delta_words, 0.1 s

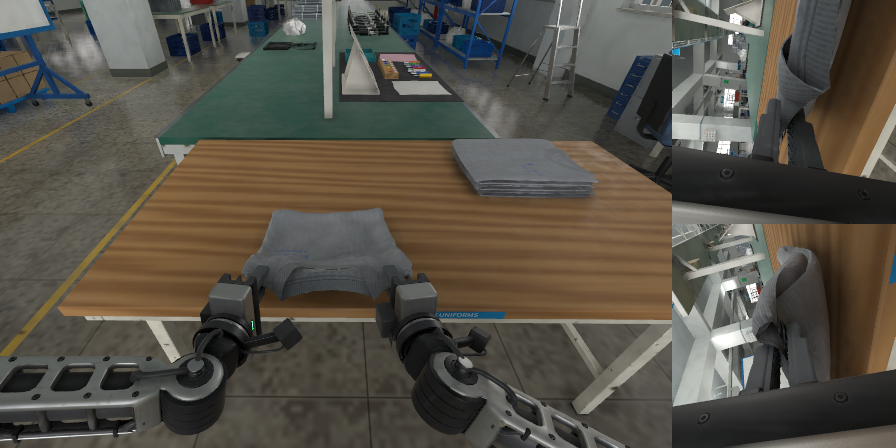R 89 389 360, -14 20 97, 3 98 -20, 9. L -122 389 359, 13 20 97, -3 98 -20, 9. Base. Head 0 38. Camera 481, 0 61 79, 100 0 0

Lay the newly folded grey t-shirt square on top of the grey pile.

R up 25 away 8 tipnear 2 tipright 1 close 2 L up 25 away 8 tipnear 2 close 1 E500500
